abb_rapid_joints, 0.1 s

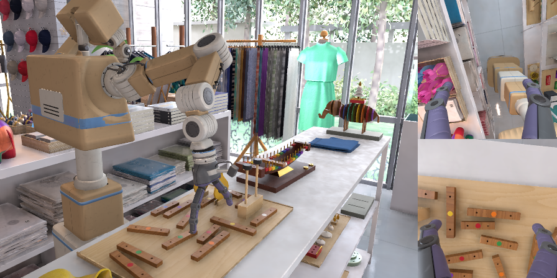R joints 131 56 84 107 56 2 -90, -11 -677 84, 4 -17 -98, -98 -20 0, 126, tips 0 -89 137, 0 88 137. L joints 130 35 -104 117 -84 33 -100, 331 239 256, 0 0 -100, 0 -100 0, 126, tips 0 75 146, 0 -74 147. Torso joints 564. Base. Camera -599 -1217 498, 70 67 -25, 69 -72 1
T_ROB_R: MoveAbsJ [131.4,56.2,84.3,107.3,55.7,1.9,-89.7], vmax, fine, tool0;
T_ROB_R: g_MoveTo 126.1;
T_ROB_R: Set_thumb [0.0,-88.8,137.1];
T_ROB_R: Set_index [0.0,88.4,137.4];
T_ROB_L: MoveAbsJ [129.8,34.7,-103.7,117.2,-83.7,32.6,-99.5], vmax, fine, tool0;
T_ROB_L: g_MoveTo 126.1;
T_ROB_L: Set_thumb [0.0,74.6,146.0];
T_ROB_L: Set_index [0.0,-74.0,146.6];
Set_torso [563.6];
Set_base [0.0,0.0,0.0];

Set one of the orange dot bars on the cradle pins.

T_ROB_R: MoveAbsJ [131.2,60.6,86.5,103.4,53.1,0.8,-86.7], vmax, fine, tool0;
T_ROB_R: Set_thumb [0.0,-88.1,137.8];
T_ROB_R: Set_index [0.0,88.9,137.4];
T_ROB_L: MoveAbsJ [129.8,34.7,-103.8,117.1,-83.8,32.5,-99.7], vmax, fine, tool0;
